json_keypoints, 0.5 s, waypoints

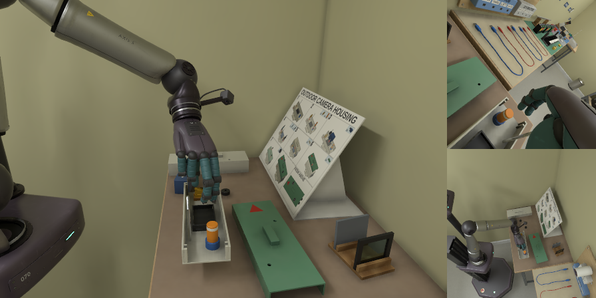R 428 149 161, -3 -9 -100, 57 -82 6, 66, tips 15 6 125, 23 87 125, 5 86 125, -10 40 62, -22 40 57. Base. Camera 577 -389 455, -18 92 -35, 98 19 0
{"arm": {"points": [431.9, 160.4, 280.0, 403.8, 184.4, 158.1, 452.5, 114.0, 163.1], "thumb": [14.9, 6.1, 124.6], "index": [23.1, 87.4, 125.3], "middle": [5.5, 86.5, 125.2], "ring": [-9.8, 40.5, 62.3], "little": [-21.5, 39.7, 57.3]}, "base": [0.0, 0.0, 0.000]}

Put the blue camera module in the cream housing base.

{"arm": {"points": [310.7, 343.6, 244.4, 268.0, 340.9, 124.6, 348.4, 313.7, 126.6], "thumb": [14.9, 6.6, 124.7], "index": [23.9, 86.5, 125.3], "middle": [5.6, 86.8, 125.5], "ring": [-9.8, 40.5, 65.8], "little": [-21.2, 39.5, 58.6]}}
